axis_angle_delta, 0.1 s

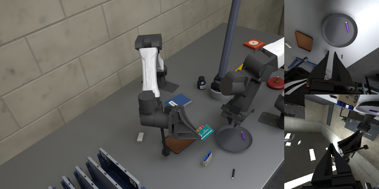R 395 90 139, -29 96 3, -88 -26 -40, 9. L 248 154 103, 30 -18 -94, 6 98 -17, 16. Camera 909 357 792, -57 -54 -62, -59 79 -14

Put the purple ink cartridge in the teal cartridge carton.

right position: 0.0 0.0 0.0; gripper: 0.7
left position: -1.5 1.5 -1.7; rotation: 0.17 0.32 0.93 17.8
